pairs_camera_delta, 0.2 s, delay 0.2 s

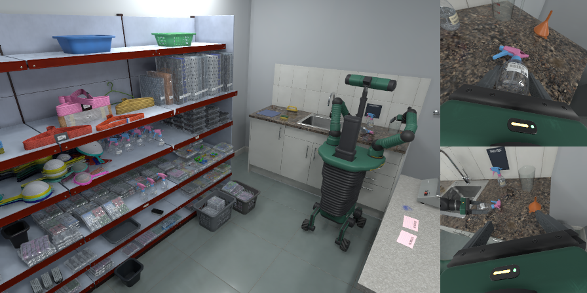R 1681 -230 2524, 22 21 95, 96 12 -25, 110. L 1557 -176 2918, 78 59 20, -8 42 -90, 70. Base. Camera 2021, 0 -91 -42

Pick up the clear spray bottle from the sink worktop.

R: position x=+0 y=+0 z=+0 grip=-1 | L: position x=-22 y=+32 z=-24 rotation rx=-0.5 ry=+4.0 rz=+1.9 grip=-5 | base forward=+0 left=+0 turn_left=+0.0
